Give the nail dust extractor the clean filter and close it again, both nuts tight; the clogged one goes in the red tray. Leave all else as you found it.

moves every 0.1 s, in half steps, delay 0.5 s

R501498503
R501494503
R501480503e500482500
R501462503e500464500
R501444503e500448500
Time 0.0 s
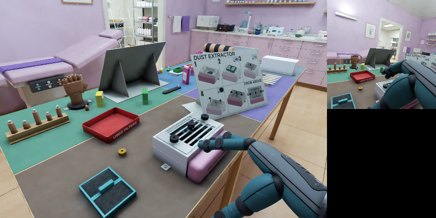C528 R512551291433567531507465593081t513490603i518589604m503590605e603513300

R501436503e502444501
R501436503e502444501
R501440503e502444501
R501446503e500444500
R499460502e496448498
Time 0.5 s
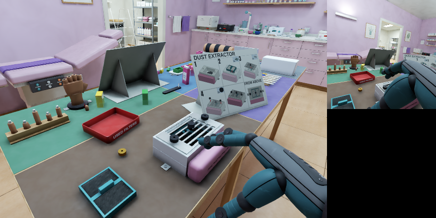C528 R512548291433567531507465593081t513490603i518589604m503590605e604508300

hold
hold
R500498504
hold
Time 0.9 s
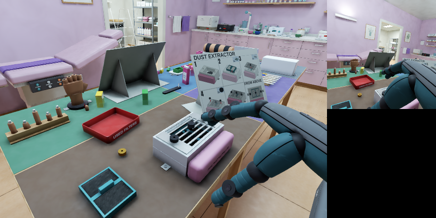C528 R512537291433567531508465593081t513490603i518589604m503590605e604499300

hold
hold
hold
Rm500498500
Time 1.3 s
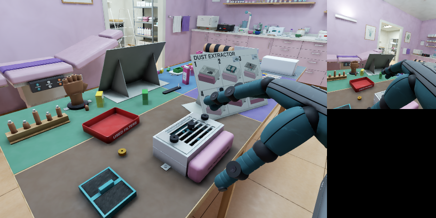C528 R512534291433567531507465593081t513490603i518589604m503590605e603495300

Ri498500500m500483498
Ri496500500m500460486
Ri496500500m501452466
Ri497500500m502466461
Rm502486471
Rm501497487
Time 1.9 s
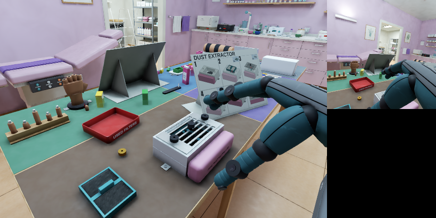C528 R512533291433567531507465593081t513490603i518589604m503588605e603495300

hold
hold
R499498502499498502500
R488492501501494507500
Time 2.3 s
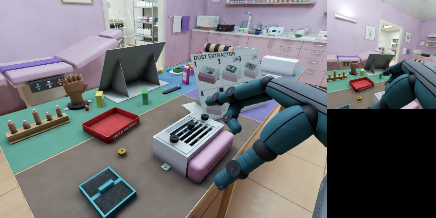C528 R512533291433567531507465593061t513490603i514589604m505538570e603495300

R472482497502486514500
R450470492504476522500
R433456481507464531500
R419446469509450539500
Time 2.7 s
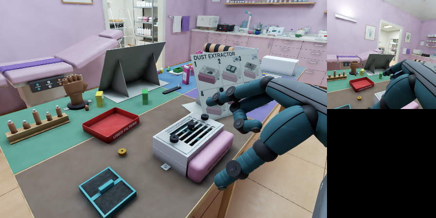C528 R512533291433567531507465593061t513489603i513589604m505537563e604495300

R415438451514436541500
R416438431518424539500
R425444411522414532500
R440464399526406520500
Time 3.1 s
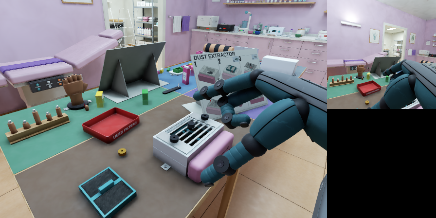C528 R503528289421557522499463593061t513489603i513589604m505537563e603495300

R456492398530404507500
R471530417534408491500
R479568462537420472500
R482606526539438455500
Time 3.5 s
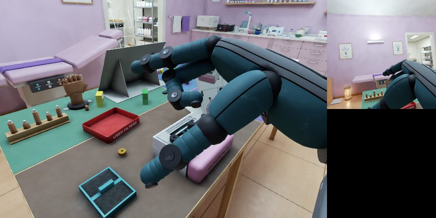C528 R490519278408540495475453584061t513489603i513589604m505537563e604494301

R485632603539462439500
R490650678536490426500
R505654740534516418500
R530644778530538417500e481506531
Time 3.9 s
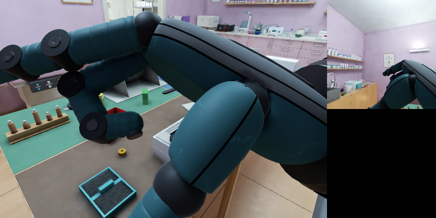C528 R484521262421545458438441552061t513489603i513589604m505537563e604494303

R558626795530552421500e484506530
R584602792529562427500e486504531
R599576767529564436500e489504526
R603552726525560448500e491504522
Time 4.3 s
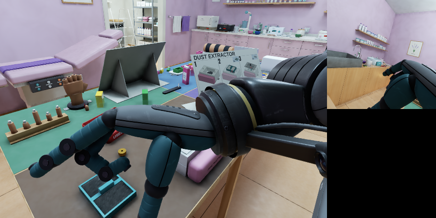C528 R482545285451578461414461532061t513489603i513589604m505537563e602495308

R593532680521550459500
R574518629518538471500
R548510580512524481500
hold
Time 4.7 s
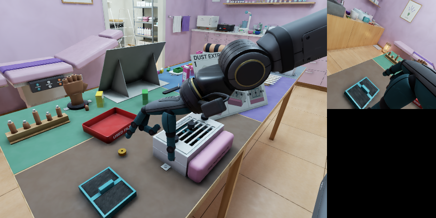C528 R495565332481597486417492555061t513489603i513589604m505537563e600495313

hold
hold
hold
R501506503t500503501i500497501
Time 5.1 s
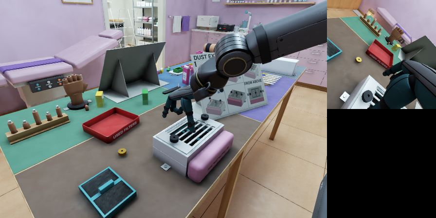C528 R509570358499600499432500573061t513489603i513589604m505537563e599496315

R504514505t500509501i500491501
R505522507t500511501i500489501
R505524507t500512500i500487500
R505526507t500511500i500488500
R503526506t500512500i500487500
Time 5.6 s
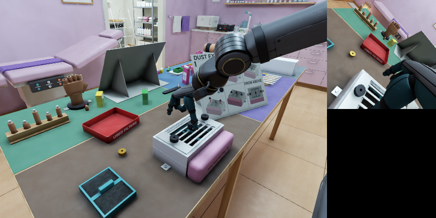C528 R510570359500600500433500574061t513490603i513589604m505537563e598496315

R503526506t500514500i500488500
R505526507t500508500i500494500m500500499
R505524507t501525494i502477494m500500498
R506524505t500499500i500498500m499500500
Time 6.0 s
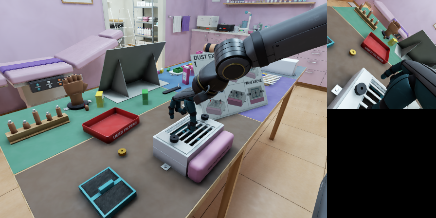C528 R511573360500600500433500574041t513502605i513575605m505537563e598497316

R505524507t500501500i500498500m500500501
R505526507t500493502i499509502m500500501
R503526506t500498501
R503526504
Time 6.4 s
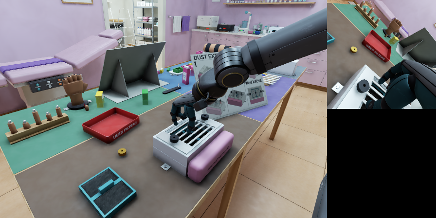C528 R511578361500600500433500574022t513515605i513562605m505537562e596497316

R503524504
R500524500
R488518485
R472510467
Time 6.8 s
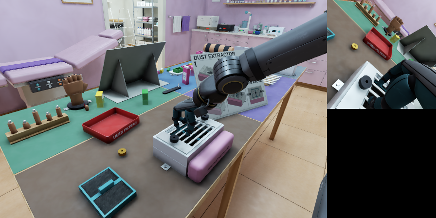C528 R512582362500600500433500574016t513519604i513558605m505537562e595498317

R461502454
R453498455
R440500485i502493500
R441500526i502488500
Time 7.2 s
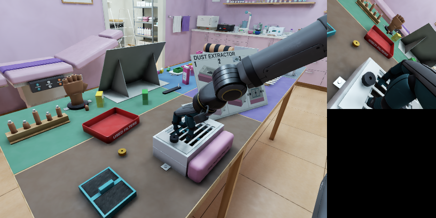C528 R512586362500600500433500574018t513518605i513560605m505537562e593499317

R471498555
R507498556i500499500
R537498549
R550498542
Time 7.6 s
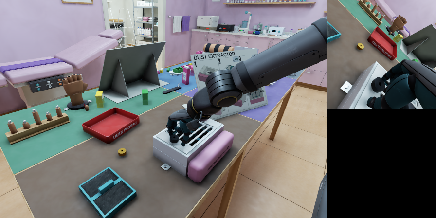C528 R506587356500600500433500575022t513518605i512568605m505537562e589501315

R562500515t491503499i500501500
R564498482t487509499
R532500451t492509498
R496498448t499503500
